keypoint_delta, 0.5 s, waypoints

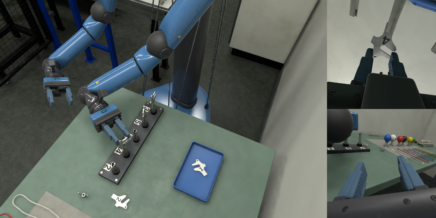R -389 791 591, 42 -6 -91, -85 -37 -37, 57. L -135 741 409, 62 0 -79, 78 11 62, 31. Base. Camera 869, 0 82 58, 100 0 0

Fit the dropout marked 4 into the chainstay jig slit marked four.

R500500500 L500500500521504515481498483 B500500500
